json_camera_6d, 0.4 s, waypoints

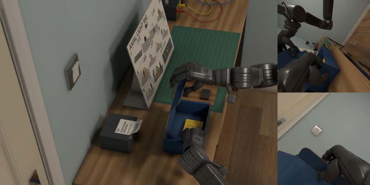R 126 -20 1571, -72 41 56, -68 -58 -46, 27, tips 15 17 124, 21 59 125, 4 58 126, -12 59 122, -28 61 109. L 185 188 1597, -17 34 92, -39 84 -38, 6, tips 15 -34 124, 21 -54 125, 4 -55 125, -13 -55 122, -28 -51 110. Base. Camera 1257, -5 -75 -66
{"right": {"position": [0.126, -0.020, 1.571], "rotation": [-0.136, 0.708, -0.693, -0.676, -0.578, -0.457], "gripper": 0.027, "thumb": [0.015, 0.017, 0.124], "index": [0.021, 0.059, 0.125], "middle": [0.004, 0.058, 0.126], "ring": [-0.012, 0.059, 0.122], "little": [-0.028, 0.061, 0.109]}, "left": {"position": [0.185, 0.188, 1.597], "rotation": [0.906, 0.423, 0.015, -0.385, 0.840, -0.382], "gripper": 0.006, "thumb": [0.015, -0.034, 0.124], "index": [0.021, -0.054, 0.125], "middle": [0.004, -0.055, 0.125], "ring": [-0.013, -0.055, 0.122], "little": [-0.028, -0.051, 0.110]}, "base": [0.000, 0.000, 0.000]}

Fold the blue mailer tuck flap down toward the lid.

{"right": {"position": [0.125, -0.019, 1.572], "rotation": [-0.130, 0.707, -0.695, -0.654, -0.588, -0.476], "gripper": 0.018, "thumb": [0.015, 0.020, 0.124], "index": [0.021, 0.052, 0.125], "middle": [0.004, 0.051, 0.126], "ring": [-0.012, 0.051, 0.122], "little": [-0.027, 0.053, 0.109]}, "left": {"position": [0.185, 0.188, 1.598], "rotation": [0.907, 0.422, 0.017, -0.384, 0.842, -0.379], "gripper": 0.000, "thumb": [0.015, -0.050, 0.119], "index": [0.020, -0.045, 0.122], "middle": [0.004, -0.052, 0.124], "ring": [-0.012, -0.049, 0.119], "little": [-0.028, -0.051, 0.110]}, "base": [0.000, 0.000, 0.000]}
